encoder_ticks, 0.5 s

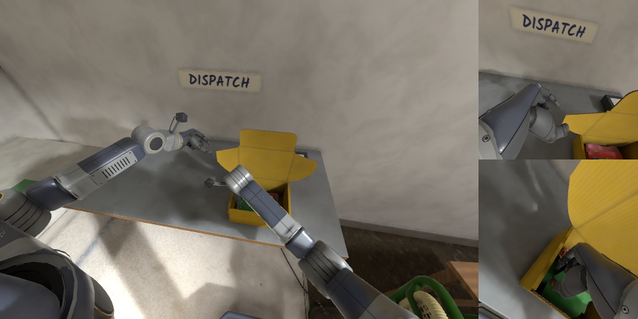R joints -17 46 -39 66 5 -87 44, 521 83 80, -17 -9 -98, 98 9 -18, 10, tips 15 29 124, 15 65 125, 7 44 74, -10 41 66, -21 39 59. L joints 62 79 -86 88 77 -38 62, 623 228 267, 24 -67 -71, -94 -34 0, 24, tips 15 -19 124, 15 -74 125, 6 -43 74, -9 -40 66, -21 -39 60. Torso joints 620. Base. Head 10 42. Camera 117 17 687, 73 13 -67, 17 -98 0
1852,2568,1606,2801,2108,1057,2553,10,15,29,124,15,65,125,7,44,74,-10,41,66,-21,39,59,2759,2950,1068,3054,2919,1615,2755,24,15,-19,124,15,-74,125,6,-43,74,-9,-40,66,-21,-39,60,620,0,0,2048,2162,2527

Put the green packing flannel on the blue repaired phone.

1864,2558,1605,2812,2105,1059,2546,11,15,29,124,15,65,125,6,44,74,-10,41,66,-21,39,59,2759,2950,1068,3054,2919,1615,2755,24,15,-19,124,15,-74,125,6,-43,74,-9,-40,66,-21,-39,60,620,0,0,2048,2162,2527
